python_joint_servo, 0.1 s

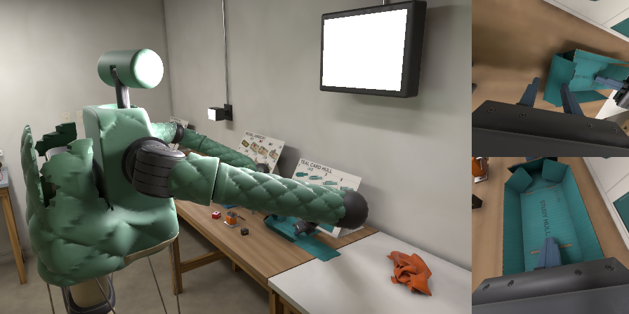R joints 74 30 -106 86 -65 32 -57, 793 34 17, -1 67 -74, 100 2 1, 0. L joints 79 49 -105 95 -81 51 40, 787 230 57, 1 -39 -92, 2 -92 39, 42. Torso joints 844. Base. Camera -206 -1162 832, 48 83 -27, 86 -51 -4
right.servo_j([1.299, 0.528, -1.858, 1.508, -1.142, 0.565, -0.986])
right.gripper.move(0.000)
left.servo_j([1.375, 0.859, -1.825, 1.652, -1.419, 0.891, 0.691])
left.gripper.move(0.042)
torso.move(0.844)
base.move(0.000, 0.000, 0.000)

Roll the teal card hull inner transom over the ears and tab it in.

right.servo_j([1.294, 0.523, -1.862, 1.502, -1.144, 0.564, -0.986])
base.move(0.000, 0.000, 0.001)
